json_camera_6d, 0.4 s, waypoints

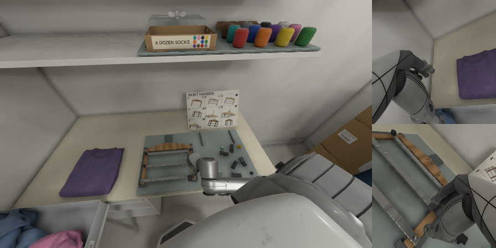R 36 256 732, -1 69 72, -40 -66 63, 26, tips 15 30 134, 25 72 135, 7 72 135, -11 43 71. L -606 186 325, 0 70 72, 48 63 -61, 104, tips 9 10 133, 25 -112 135, 6 -113 135, -11 -113 131. Base. Head -29 46. Camera 1535, 0 -70 -72
{"right": {"position": [0.036, 0.256, 0.732], "rotation": [-0.916, 0.287, -0.281, -0.402, -0.663, 0.631], "gripper": 0.026, "thumb": [0.015, 0.030, 0.134], "index": [0.025, 0.072, 0.135], "middle": [0.007, 0.072, 0.135], "ring": [-0.011, 0.043, 0.071]}, "left": {"position": [-0.606, 0.186, 0.325], "rotation": [0.878, -0.344, 0.333, 0.479, 0.629, -0.613], "gripper": 0.104, "thumb": [0.009, 0.010, 0.133], "index": [0.025, -0.112, 0.135], "middle": [0.006, -0.113, 0.135], "ring": [-0.011, -0.113, 0.131]}, "base": [0.000, 0.000, 0.000], "head": [-0.499, 0.798]}

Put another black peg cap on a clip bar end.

{"right": {"position": [0.189, 0.260, 0.729], "rotation": [-0.906, 0.307, -0.293, -0.424, -0.652, 0.629], "gripper": 0.026, "thumb": [0.015, 0.029, 0.134], "index": [0.025, 0.072, 0.135], "middle": [0.007, 0.072, 0.135], "ring": [-0.011, 0.043, 0.071]}, "left": {"position": [-0.606, 0.186, 0.325], "rotation": [0.878, -0.343, 0.334, 0.479, 0.628, -0.613], "gripper": 0.104, "thumb": [0.009, 0.010, 0.133], "index": [0.025, -0.112, 0.135], "middle": [0.006, -0.113, 0.135], "ring": [-0.011, -0.113, 0.131]}, "base": [0.000, 0.000, 0.000], "head": [-0.499, 0.798]}
